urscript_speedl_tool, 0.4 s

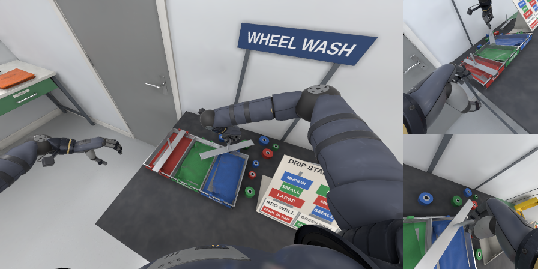R 139 548 417, 13 98 -11, 87 -6 50, 0, tips 16 37 124, 16 58 125, 7 45 63, -10 43 56, -22 42 51. L -402 545 325, 35 93 -5, -75 25 -61, 60, tips 15 -9 124, 21 -84 125, 4 -84 125, -13 -84 122, -27 -86 109. Base. Head -8 50. Camera 711, 0 77 64, 100 0 0

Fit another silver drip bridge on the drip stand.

speedl(in_tool([0.026, -0.056, -0.006, -0.04, 0.03, -0.38]), a=5) # right
rq_move(255) # right
set_thumb([0.000, 0.000, 0.000]) # right
set_index([0.000, 0.000, 0.000]) # right
set_middle([0.000, 0.000, 0.000]) # right
set_ring([0.000, 0.000, 0.000]) # right
set_little([0.000, 0.000, 0.000]) # right
speedl(in_tool([0.000, 0.000, 0.000, 0.00, 0.00, 0.00]), a=5) # left
rq_move(97) # left
set_thumb([0.000, 0.000, 0.000]) # left
set_index([0.000, 0.000, 0.000]) # left
set_middle([0.000, 0.000, 0.000]) # left
set_ring([0.000, 0.000, 0.000]) # left
set_little([0.000, 0.000, 0.000]) # left
set_base([0.000, 0.000, 0.000])
set_head([0.00, 0.00])
